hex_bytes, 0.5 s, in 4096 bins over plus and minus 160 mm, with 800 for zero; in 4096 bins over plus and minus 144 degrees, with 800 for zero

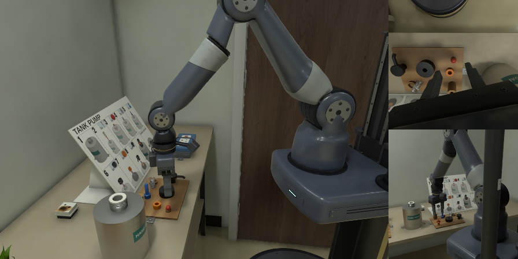R -90 433 642, 0 100 0, 14 0 -99, 51. Base. Camera 532, -1 37 93, 100 2 0

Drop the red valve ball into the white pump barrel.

80A7F28A1800800800889800800800
